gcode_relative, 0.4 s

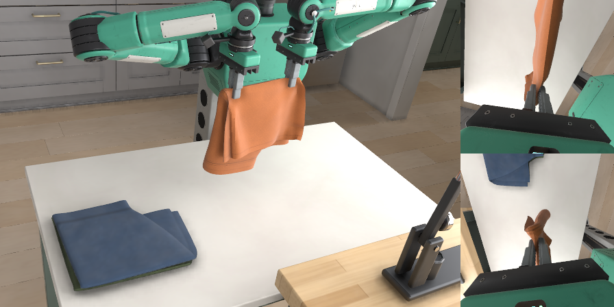R 402 -269 334, 1 0 -100, -99 -16 -1, 8. L 373 -77 333, 0 0 -100, -99 -15 0, 7. Base. Camera 1428 -873 885, -73 44 -53, 45 89 12

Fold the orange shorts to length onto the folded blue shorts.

T1 G91 G1 X-0.6 Y-0.3 Z-0.6 A0.0 B0.0 C0.0 S5.8
T2 G91 G1 X-0.5 Y0.3 Z0.4 A0.0 B0.0 C0.0 S5.7
